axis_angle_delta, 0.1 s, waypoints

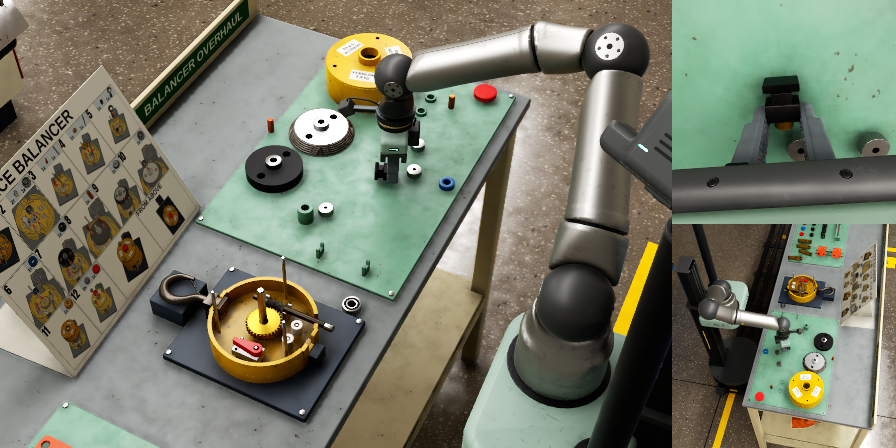R 440 -259 958, 0 0 -100, 36 -93 0, 26. Camera -28 951 2236, 29 -60 -74, -91 -42 -1

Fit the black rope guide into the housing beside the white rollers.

position: -1.0 7.0 2.1; rotation: -0.93 0.35 -0.14 0.2; gripper: 0.0
